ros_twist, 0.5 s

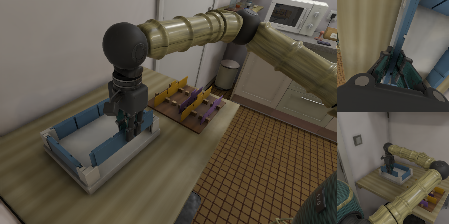R 675 111 106, -1 1 -100, 100 -7 -1, 12. Camera 427 373 471, 36 -69 -63, -84 -53 10

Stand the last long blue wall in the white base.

twist: {linear: {x: -0.001, y: 0.000, z: -0.031}, angular: {x: 0.00, y: 0.00, z: 0.00}}
gripper: {position: 0.007}
